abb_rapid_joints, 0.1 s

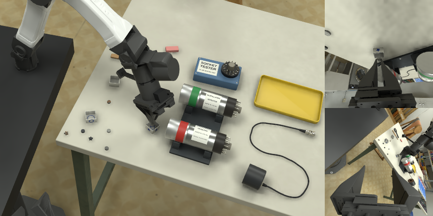R joints -9 -5 139 50 32 37, 253 -170 134, 9 84 -53, 71 32 63, 75. L joints 13 21 108 23 79 -19, 463 185 45, 40 -29 -87, 58 82 -1, 10. Camera 551 -598 1175, -5 59 -81, 98 18 7
T_ROB_R: MoveAbsJ [-8.9,-4.5,139.1,49.6,32.3,36.9], vmax, fine, tool0;
T_ROB_R: g_MoveTo 75.0;
T_ROB_L: MoveAbsJ [13.5,20.7,108.1,23.3,79.2,-18.9], vmax, fine, tool0;
T_ROB_L: g_MoveTo 10.2;

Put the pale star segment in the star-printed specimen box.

T_ROB_L: MoveAbsJ [13.6,21.7,107.4,23.3,79.5,-18.6], vmax, fine, tool0;
T_ROB_L: g_MoveTo 7.7;
